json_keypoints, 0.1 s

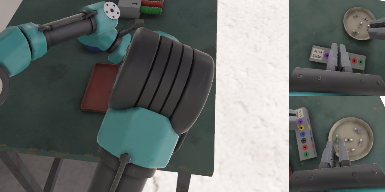R 680 -307 50, 70 -12 -70, -16 -99 1, 11. L 771 -230 61, 2 -75 -66, -100 -2 -1, 4. Camera 68 -380 804, 61 13 -78, 17 -99 -3
{"right": {"points": [595.8, -292.6, 133.7, 682.7, -292.0, 49.5, 677.7, -322.5, 49.8]}, "left": {"points": [768.6, -140.8, 140.8, 758.7, -230.6, 60.9, 782.6, -230.2, 61.1]}}

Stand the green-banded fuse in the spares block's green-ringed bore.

{"right": {"points": [622.3, -295.4, 122.7, 709.2, -297.1, 38.5, 703.3, -327.4, 38.8]}, "left": {"points": [769.0, -139.8, 134.7, 761.1, -229.6, 54.9, 781.1, -229.3, 55.1]}}
